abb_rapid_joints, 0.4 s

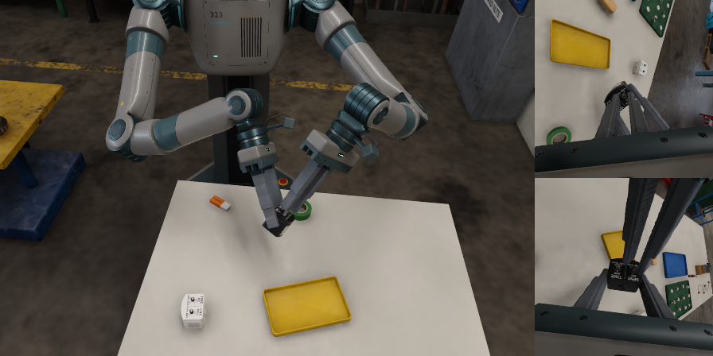R joints 65 8 -58 101 -149 92 -7, 724 82 162, 65 26 -71, 75 -34 57, 59. L joints 65 30 -39 96 -105 87 76, 723 111 206, 32 -56 -77, 32 -70 64, 16. Torso joints 658. Camera 1311 9 888, -70 6 -71, 6 100 3
T_ROB_R: MoveAbsJ [65.3,7.9,-57.6,100.6,-148.9,92.3,-7.0], vmax, fine, tool0;
T_ROB_R: g_MoveTo 59.1;
T_ROB_L: MoveAbsJ [65.1,30.4,-39.3,95.5,-104.9,87.3,76.1], vmax, fine, tool0;
T_ROB_L: g_MoveTo 16.4;
Set_torso [657.6];

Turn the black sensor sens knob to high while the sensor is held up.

T_ROB_R: MoveAbsJ [65.3,7.9,-57.6,100.7,-148.9,92.3,-6.9], vmax, fine, tool0;
T_ROB_R: g_MoveTo 49.2;
T_ROB_L: MoveAbsJ [64.5,29.8,-39.8,95.1,-105.9,86.4,75.9], vmax, fine, tool0;
